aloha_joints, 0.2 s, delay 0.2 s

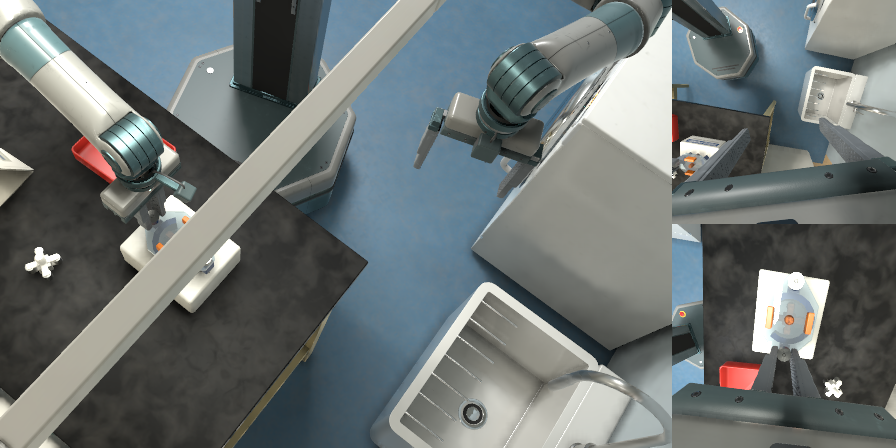R joints 86 9 -94 75 -93 85 -5, 668 17 128, 0 0 -100, 95 -32 0, 23. L joints 113 74 -95 107 -79 104 -146, 503 488 335, 1 0 -100, 0 100 0, 128. Torso joints 759. Camera 1070 331 1282, -40 0 -92, -30 94 13
[1.967, 1.290, -1.661, 1.867, -1.384, 1.809, -2.547, 1.00, 1.500, 0.162, -1.634, 1.309, -1.624, 1.482, -0.091, 0.18, 0.759]

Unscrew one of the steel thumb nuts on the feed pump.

[1.968, 1.291, -1.661, 1.867, -1.384, 1.809, -2.548, 1.00, 1.507, 0.161, -1.647, 1.312, -1.617, 1.471, -1.096, 0.11, 0.759]
